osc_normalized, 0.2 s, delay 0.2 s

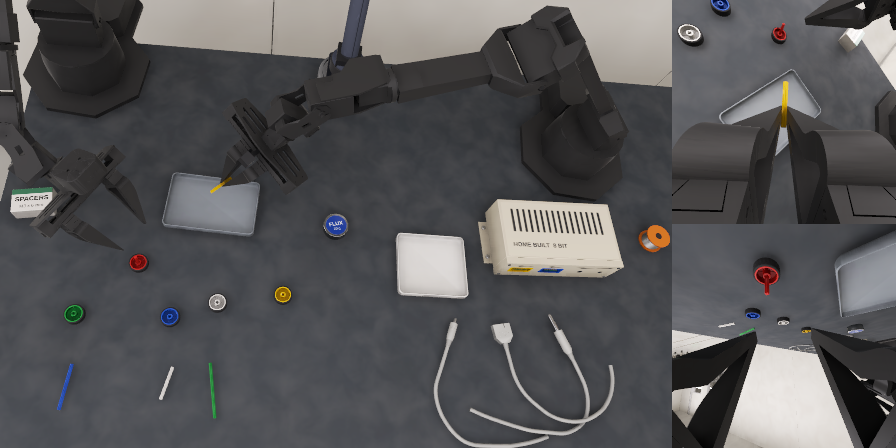R 400 -289 89, 30 70 -65, -91 40 1, 50. L 295 -161 103, 28 -57 -78, -60 -73 32, 3. Camera 695 -54 844, -43 8 -90, -11 98 14

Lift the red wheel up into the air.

[0.007, -0.016, -0.083, -0.001, 0.008, -0.036, -0.51, -0.012, -0.018, -0.067, 0.067, -0.065, -0.083, 1.00]
